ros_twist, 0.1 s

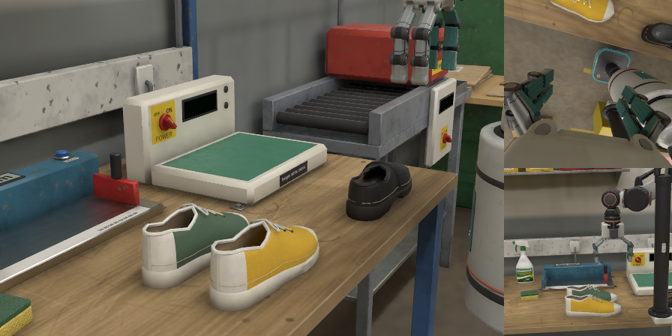R 152 354 1185, 0 0 -100, 0 -100 0, 120. Camera -144 1313 1356, 49 -82 -30, -86 -52 -1

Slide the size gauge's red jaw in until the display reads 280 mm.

twist: {linear: {x: 0.070, y: -0.089, z: -0.001}, angular: {x: 0.03, y: -0.07, z: 0.00}}
gripper: {position: 0.111}
